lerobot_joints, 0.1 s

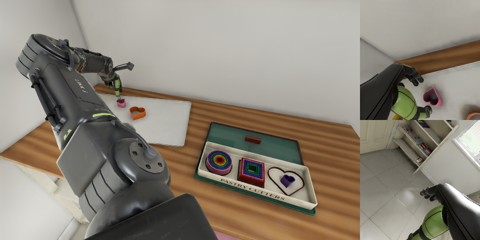R joints 80 104 -48 122 -98 90 -134, 328 -482 272, 1 0 -100, 87 -49 1, 96, tips 15 -12 123, 21 106 124, 4 106 125, -13 107 122, -28 104 102. L joints 47 115 -94 60 113 -30 26, 82 867 78, 0 0 -100, -18 -98 0, 53, tips 15 -13 124, 24 -81 125, 6 -81 125, -10 -40 66, -22 -39 60. Torso joints 351. Base. Head 65 41. Camera 54 78 529, 32 69 -65, 91 -42 0
{"right_j1.pos": 80.1, "right_j2.pos": 103.9, "right_j3.pos": -48.3, "right_j4.pos": 121.6, "right_j5.pos": -98.3, "right_j6.pos": 90.3, "right_j7.pos": -134.3, "right_grip.pos": 100, "right_thumb_x.pos": 15.0, "right_thumb_y.pos": -12.0, "right_thumb_z.pos": 123.1, "right_index_x.pos": 21.1, "right_index_y.pos": 105.7, "right_index_z.pos": 124.2, "right_middle_x.pos": 4.0, "right_middle_y.pos": 106.3, "right_middle_z.pos": 125.3, "right_ring_x.pos": -12.5, "right_ring_y.pos": 106.7, "right_ring_z.pos": 121.6, "right_little_x.pos": -28.1, "right_little_y.pos": 104.4, "right_little_z.pos": 102.2, "left_j1.pos": 47.3, "left_j2.pos": 115.5, "left_j3.pos": -94.1, "left_j4.pos": 60.0, "left_j5.pos": 113.3, "left_j6.pos": -29.5, "left_j7.pos": 26.0, "left_grip.pos": 55, "left_thumb_x.pos": 15.1, "left_thumb_y.pos": -12.7, "left_thumb_z.pos": 124.3, "left_index_x.pos": 23.7, "left_index_y.pos": -81.0, "left_index_z.pos": 125.5, "left_middle_x.pos": 6.1, "left_middle_y.pos": -80.7, "left_middle_z.pos": 125.3, "left_ring_x.pos": -9.7, "left_ring_y.pos": -40.5, "left_ring_z.pos": 66.1, "left_little_x.pos": -21.7, "left_little_y.pos": -38.8, "left_little_z.pos": 59.6, "t1.pos": 351.1, "forward.pos": 0.0, "left.pos": 0.0, "turn_left.pos": 0.0, "pan.pos": 64.9, "tilt.pos": 40.8}

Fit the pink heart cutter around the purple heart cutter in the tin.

{"right_j1.pos": 80.1, "right_j2.pos": 103.9, "right_j3.pos": -48.3, "right_j4.pos": 121.6, "right_j5.pos": -98.3, "right_j6.pos": 90.3, "right_j7.pos": -134.3, "right_grip.pos": 100, "right_thumb_x.pos": 14.9, "right_thumb_y.pos": -12.0, "right_thumb_z.pos": 123.1, "right_index_x.pos": 21.1, "right_index_y.pos": 105.6, "right_index_z.pos": 124.2, "right_middle_x.pos": 3.9, "right_middle_y.pos": 106.3, "right_middle_z.pos": 125.3, "right_ring_x.pos": -12.6, "right_ring_y.pos": 106.7, "right_ring_z.pos": 121.6, "right_little_x.pos": -28.2, "right_little_y.pos": 104.3, "right_little_z.pos": 102.2, "left_j1.pos": 47.5, "left_j2.pos": 115.0, "left_j3.pos": -95.2, "left_j4.pos": 60.2, "left_j5.pos": 113.1, "left_j6.pos": -28.5, "left_j7.pos": 26.5, "left_grip.pos": 56, "left_thumb_x.pos": 15.1, "left_thumb_y.pos": -12.6, "left_thumb_z.pos": 124.3, "left_index_x.pos": 23.7, "left_index_y.pos": -81.2, "left_index_z.pos": 125.5, "left_middle_x.pos": 6.0, "left_middle_y.pos": -80.8, "left_middle_z.pos": 125.2, "left_ring_x.pos": -9.7, "left_ring_y.pos": -40.5, "left_ring_z.pos": 66.1, "left_little_x.pos": -21.5, "left_little_y.pos": -38.7, "left_little_z.pos": 59.6, "t1.pos": 351.1, "forward.pos": 0.0, "left.pos": 0.0, "turn_left.pos": 0.0, "pan.pos": 64.9, "tilt.pos": 40.8}
